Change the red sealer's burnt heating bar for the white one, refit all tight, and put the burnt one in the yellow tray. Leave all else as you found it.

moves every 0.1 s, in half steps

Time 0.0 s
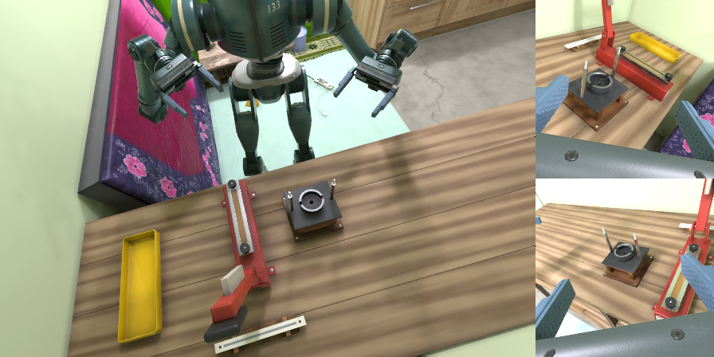C558 R440614383571536440435501424110e369661431 L538631384433526431428497569110e576674472

hold
B504498502
B513493508
B526486516
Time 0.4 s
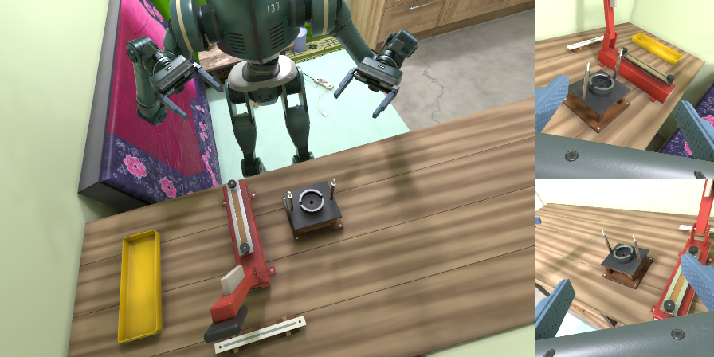C558 R440614381572536440436501424110e368661428 L538631383433526430427497568110e575674471

B537480522
B546476527
B551473530
B553472531
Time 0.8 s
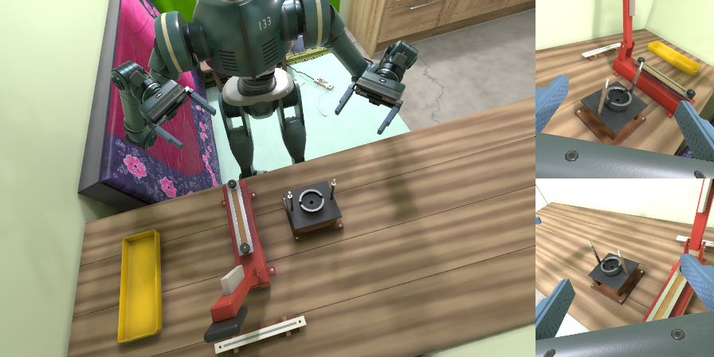C558 R440614355577536447443501418110e365660401 L538632366440526424421497561110e568674459

B550474530
B544477527
B534482521
B523488514
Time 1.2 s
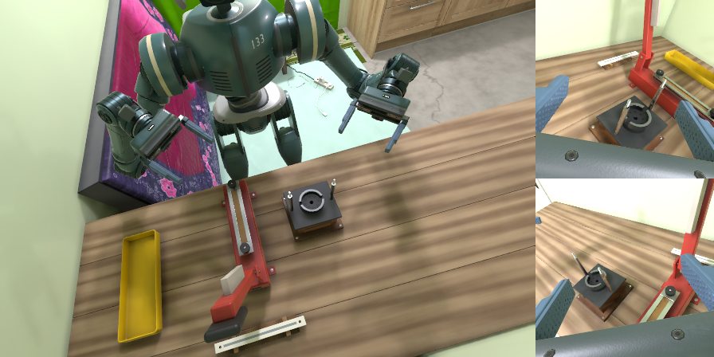C558 R442614334581536453449502414110e364660372 L539632352446526420417497555110e561674447

B510495507
hold
hold
hold
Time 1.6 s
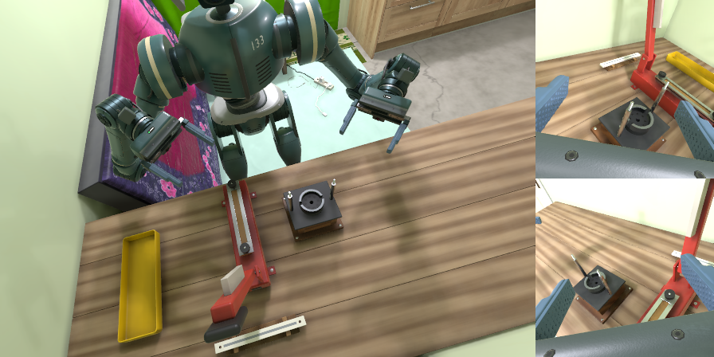C558 R443614334581536453450501414110e364660368 L539631352446526420416497555110e561674445

hold
hold
hold
E495501
E475505
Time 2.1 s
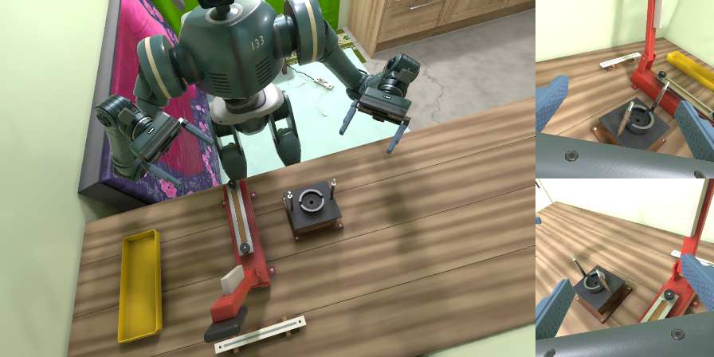C558 R443614333581536453450501414110e364661368 L539631352446526420416497555110e561674445

E449510
E432513
E437512
hold
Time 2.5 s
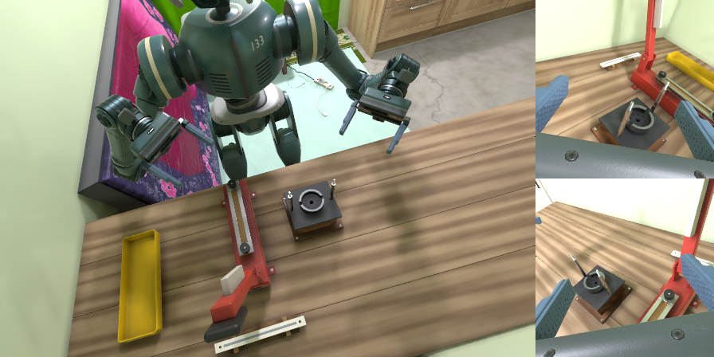C558 R443614333581536453450501414110e364661368 L539631352446526420416497555110e561674445

hold
hold
hold
hold
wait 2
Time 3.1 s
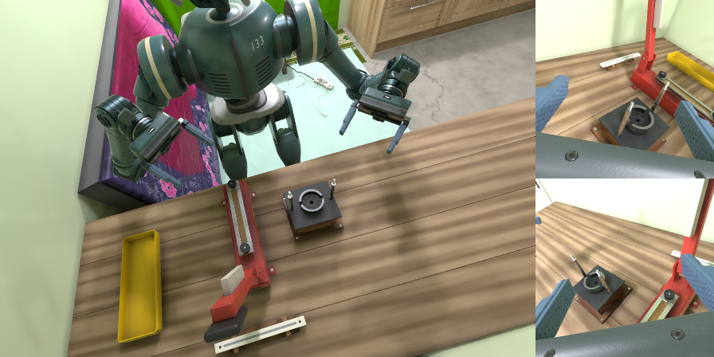C558 R443614333581536453450501414110e364660368 L539631352446526420416497555110e561674445

Le508494508
Le528476530
Le545458547
Le548448550
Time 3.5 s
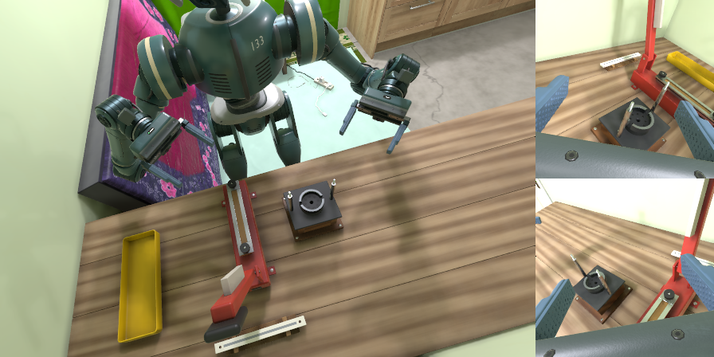C558 R443614333581536453450501414110e364661368 L539631352446526420416497555110e566669451

Le545444548
L502500500e542440543
Le541438539
Le536436536
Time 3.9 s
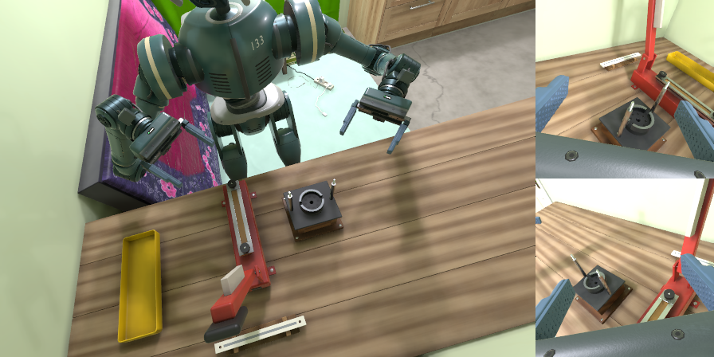C558 R443614333581536453450501414110e364661368 L539632352446526420417497555110e576656460

Le533434531
Le529434526
Le524438521
Le521438517
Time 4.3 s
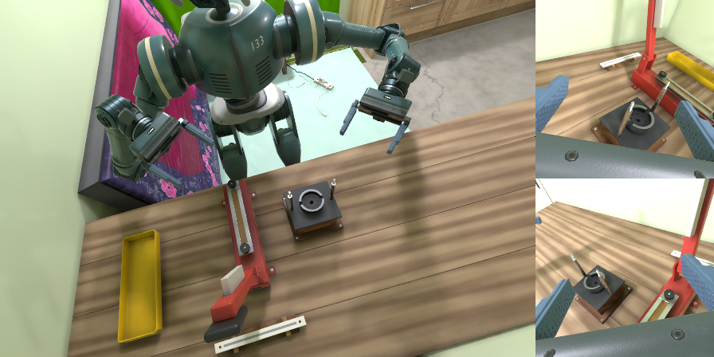C558 R443614333581536453450501414110e364661368 L539632352446526420417497555110e582641466

L502498501e516444515
Le513450509
Le510454508
Le508462508
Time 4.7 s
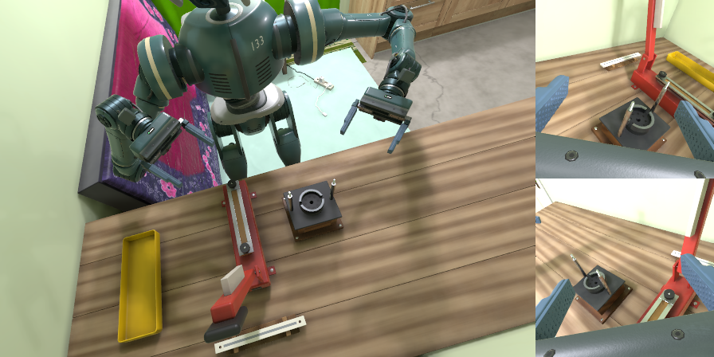C558 R443614333581536453450502414110e364661368 L539631352446526420417497555110e585630469

Le507464502
Le505470505
R500502502502498500460 L494498501498502500460e503478503
R506508509513494495460 L475488506494510508460e502494501
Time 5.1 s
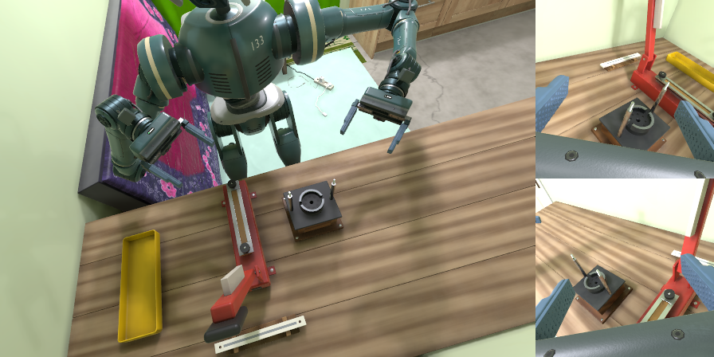C558 R443614333581536454450502414110e364661368 L539631352446526420417497555110e586623469

R512516516528488489460 L451476517485522516460e500510494
R519522526543480483460 L429456528476534527460e496538493
R520522540556472478460 L418440541468540537460e488568486
R519516551567466471468 L419422555460544545468e477600481
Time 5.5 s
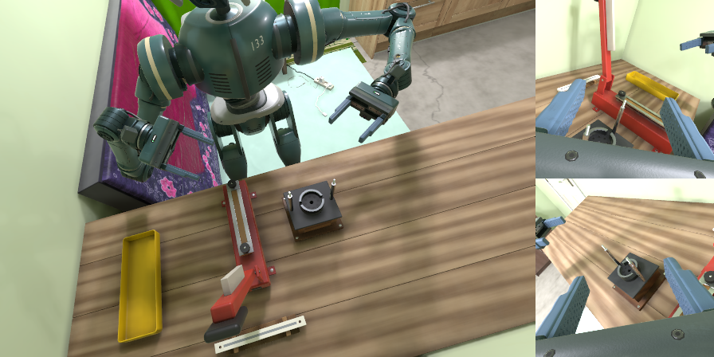C558 R446618338589537473462528412078e368665370 L527624357429506430430493571078e585631467

R514508554575464469500 L431418563456544548500
R507496552578460466500 L454420563459538551500
R498484548582458465500 L475428558464530554500
R485472541582458465500 L497444544475522556500
